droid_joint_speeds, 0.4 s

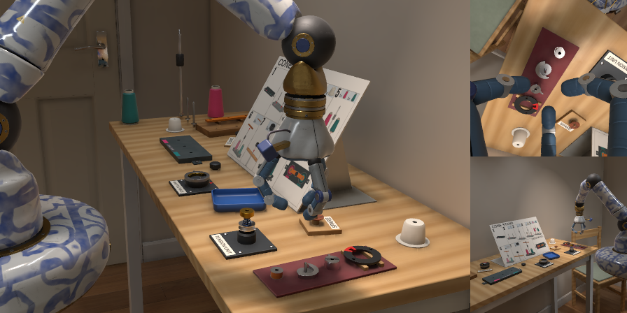R joints -18 35 -48 104 31 56 -130, 488 -143 118, -1 0 -100, 6 100 0, 38, tips 0 -32 134, 21 12 132, -21 12 132. Torso joints 526. Base. Camera 81 -797 445, 40 87 -30, 91 -41 1

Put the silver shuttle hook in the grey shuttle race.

[0.12, 0.24, 0.19, -0.04, 0.15, -0.19, -0.03, 0.78, 0.000, -0.012, 0.004, -0.007, -0.004, -0.005, 0.007, -0.004, -0.005, 0.000, 0.000, 0.000, 0.000]
